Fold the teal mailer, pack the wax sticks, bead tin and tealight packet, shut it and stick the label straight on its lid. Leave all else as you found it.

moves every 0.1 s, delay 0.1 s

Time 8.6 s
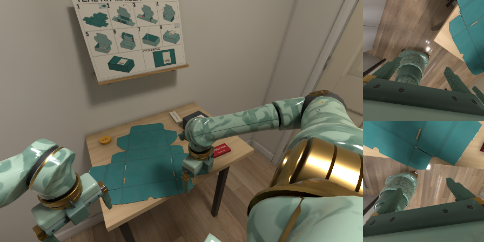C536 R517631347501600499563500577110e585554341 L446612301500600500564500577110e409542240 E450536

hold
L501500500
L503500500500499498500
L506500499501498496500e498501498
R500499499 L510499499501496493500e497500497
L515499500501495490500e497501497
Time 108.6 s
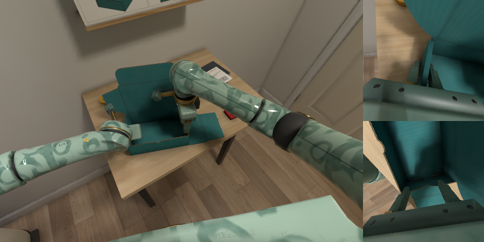C555 R504631343499600502478498597070e567585307 L453642341489582557598499520013e401581271 E490555

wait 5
L500501501500500500512
hold
hold
hold
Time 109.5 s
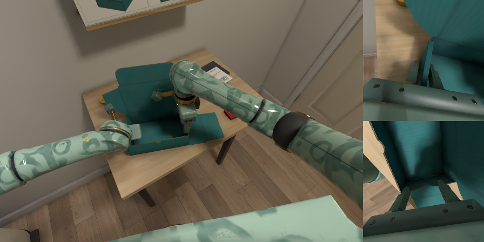C555 R505631343499600502478498597070e567585308 L453642341489582556598499520024e401581271 E490555

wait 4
L500501501500500501485
hold
hold
L499501501500500500497
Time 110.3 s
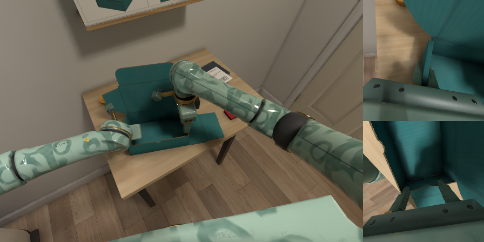C555 R504631343499600502478498597070e567585307 L453642341488582556598500520009e401581271 E490555

hold
hold
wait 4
L500501501500500500515
hold
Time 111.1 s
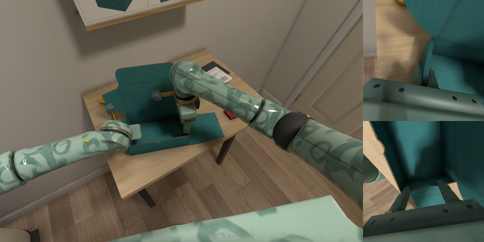C555 R504631343499600502478498597070e567585307 L453642341489582556598500520008e401581271 E490555

hold
hold
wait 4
L500501501501500500485
hold
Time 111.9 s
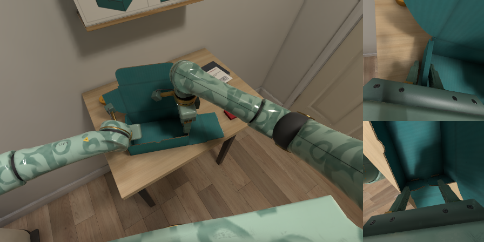C555 R505631343499600502478498597070e567585307 L453642341489582556598499520024e401581271 E490555

hold
hold
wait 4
L498505502502500501500
L497508503503499501500
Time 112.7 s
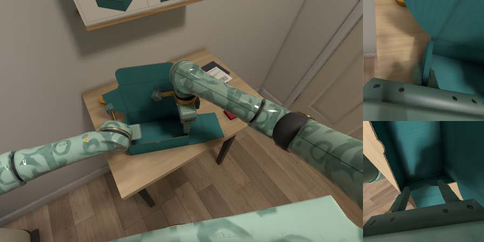C555 R504631343499600502478498597070e567585307 L453642341489581557598499520009e401581271 E490555

L497511503
L497513502
L497515502
L497516502
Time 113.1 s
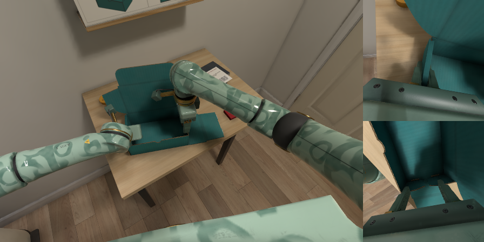C555 R504631344499600502478498597070e567585308 L453643341488581558598499521009e401582271 E490555

L497516502
hold
hold
hold
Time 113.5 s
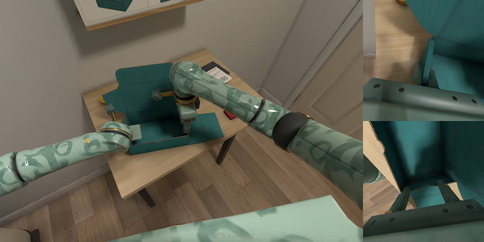C555 R504631344499600502478498597069e567585308 L453643341489581557598499521009e401582271 E490555

L497515501
L497516500
hold
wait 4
L497516500
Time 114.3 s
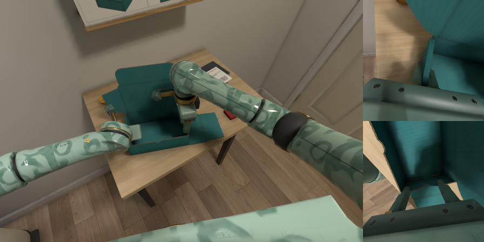C555 R504631344499600502478498597069e567585308 L453644341489582556598499521009e401582271 E490555

L498517500
hold
hold
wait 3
L497516501
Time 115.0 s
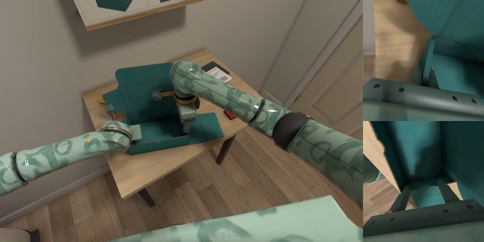C555 R504631344499600502478498597070e567585308 L453644341489582556598499521009e401582271 E490555

L497516501505500502500
R501508501501500500471 L498515501
R500503501 L498509501
R499495504 L500504502
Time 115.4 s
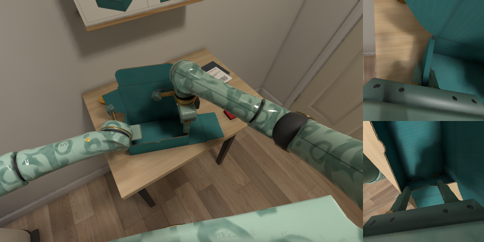C555 R504631343499600501478499597053e567585308 L453644341488583555598500521011e401582271 E490555

R498488505 L502502502
R499483500502501500500 L499502501
R504480500501508500500 L492503499
R509481502500515500500 L485504498e490496493
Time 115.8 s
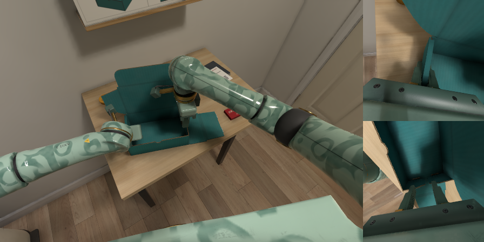C555 R504626343500600503478497598040e568583309 L453643340488582556598500521009e401582270 E490555

R513485504500518500500 L481505498e487495492
R515489504500519500500 L482505498e488497491
R518493504500519500500 L487506498
R520496505500519500500 L493507499
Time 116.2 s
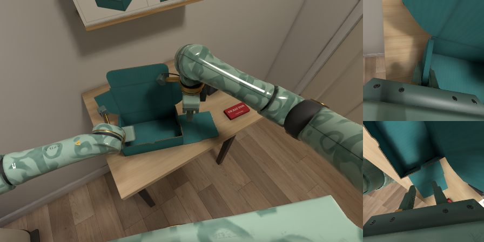C555 R510619344500600503504497600040e573579311 L447643339488581557598500521009e396580268 E490555

R521501505499519500500 L496508499
R520504505499519500500 L496509499
R519508505500519500500 L496510499
R518510505500519500500e512505493 L496511498
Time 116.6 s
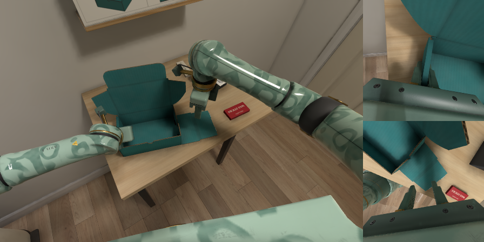C555 R519619347501600503533497594040e581577311 L446643339488582557598499521010e396579267 E490555

R518511505500519500500e510506492
R517513505500519500500
R515514504500518500500
R513514504499518500500
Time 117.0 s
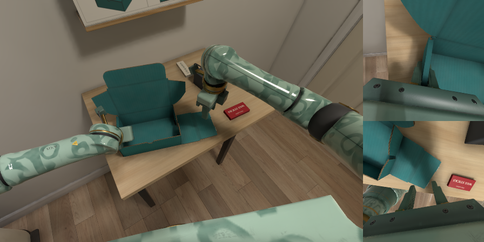C555 R527624349501600503559497581040e586579308 L446644339488582557598499521010e396579267 E490555

R511512504500515500500
R508510502500511500500
R506508501500509500500
R506508502500509500500
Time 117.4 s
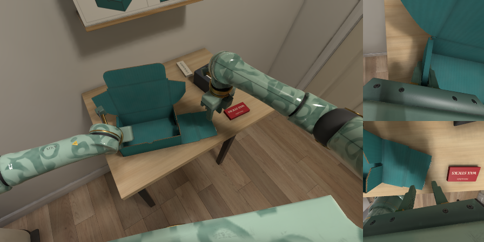C555 R532629350502600502576497565040e588580306 L446644339488582557598499521010e396579267 E490555

R506509502500510500500
R506509502500510500500
R506508502500510500500
R506509503500510500500
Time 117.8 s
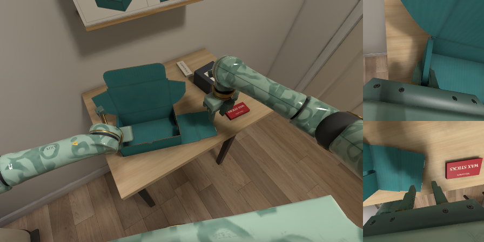C555 R535633351502600502585498553040e590581304 L446643339488582557598499521010e396579267 E490555

R507513503500513500500
R508516502500516500500
R509519502500517500500
R507518502500516500500
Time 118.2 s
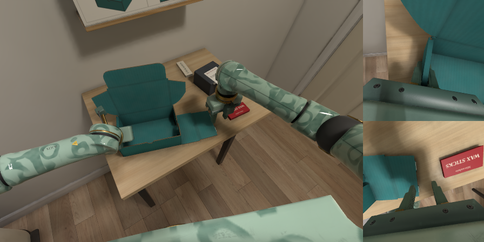C555 R539639352502600501594498535040e590583303 L446643339488582557598499521010e396579267 E490555

R503512501500510500500
hold
hold
hold
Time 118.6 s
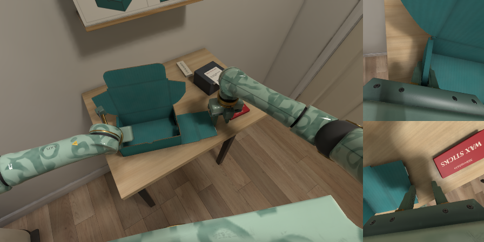C555 R541644352502600501598498520040e590585301 L446644339488582557598499521010e396579267 E490555

hold
R498500506500499500500
R497500510500498500500
R497499508500498500500
hold
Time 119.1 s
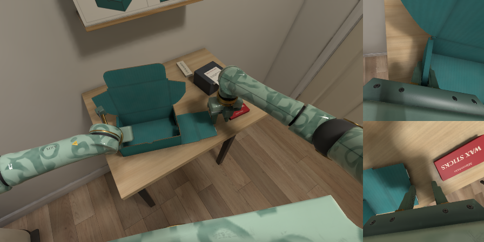C555 R540644355502600501598498522040e589584302 L446644339488582557598499521010e396579267 E490555

R499500500
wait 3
R499500501
hold
R499500501
hold
hold
L498511500
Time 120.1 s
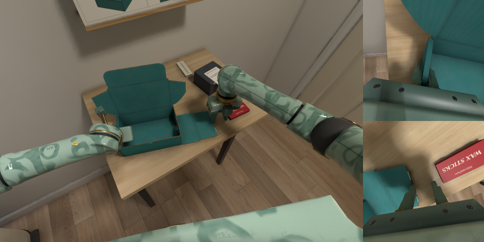C555 R540644355502600501597498522040e588584303 L446644339488582557598499521010e396579267 E490555

L499511500
hold
hold
L499511500503501503500
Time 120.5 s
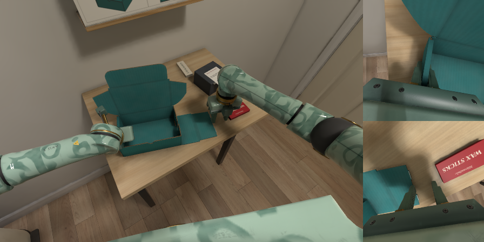C555 R540644355502600501597498522040e588584303 L447644339488582557598500521009e396580268 E490555

L499511500503501504500
hold
L499511500503500502500
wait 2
R503508501
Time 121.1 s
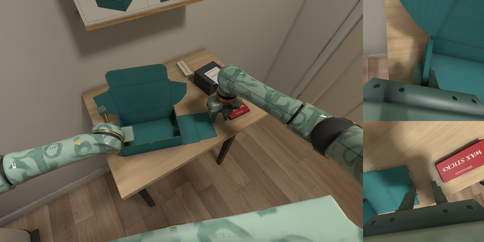C555 R540644356502600501597498522040e588584303 L447644339486581556598502521010e397580268 E490555

R506515501
R505514500
R501509500
R499508500
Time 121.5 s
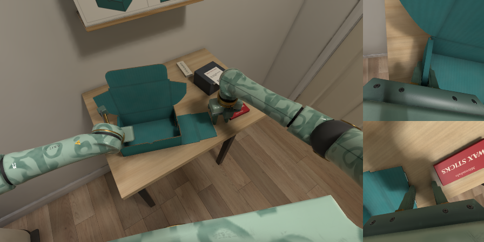C555 R541647356501600501597499522040e588585302 L447644340486581556598502521010e397580269 E490555

R496508499
R494508499
R493508499
R493504499
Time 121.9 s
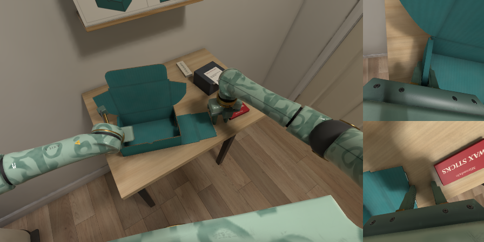C555 R541647356502600501597498523038e588585302 L446644340486581556598502521010e397580269 E490555

R493499498
R492492498
R490484498
R484479497
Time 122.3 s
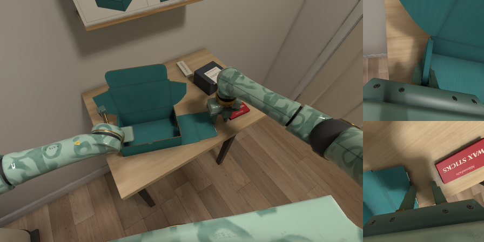C555 R540645355503600501597497522038e588585302 L446643339486581556598502521010e396580268 E490555

R480479496
R474481495
R467485493499500502500e484501506
R462492492499500503500
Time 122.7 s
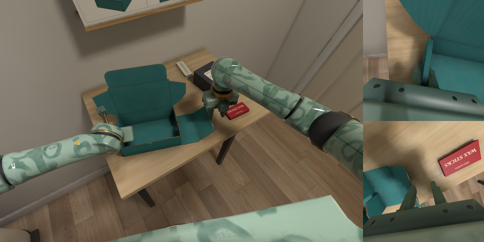C555 R534635354504600502597496522037e586582306 L446644339486581556598502521010e396580268 E490555

R466501493498500503500
R498496501499500503500
R528495506500500503500
R539506509
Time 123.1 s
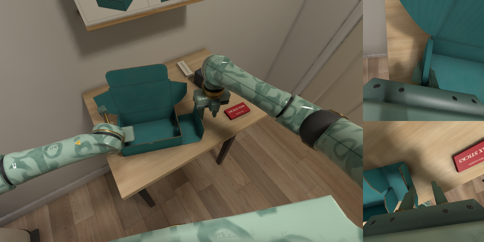C555 R529633352500600500598500522040e582582307 L447643339486581556598502521010e397580268 E490555

R534520508
R521530506500500501500
R508534503500500502500
R498526501500500502500
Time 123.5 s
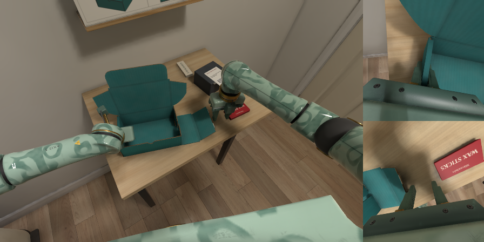C555 R541642355498600500598502522040e590584302 L447643339486581556598502521010e397580268 E490555

R491515499501500503500
R485505497502500505500
R478502495501500509500
R473500494499500514500
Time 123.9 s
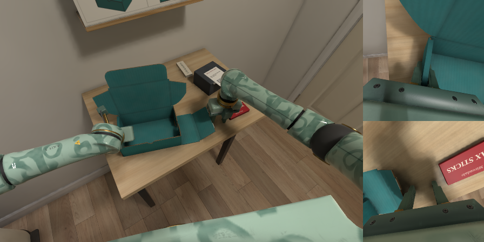C555 R537647355493600502597507522041e588587301 L446644340486581556598502521010e397580268 E490555

R472499495498500517500
R474499495498501518500
R478499496499501517500
R481498497499501515500
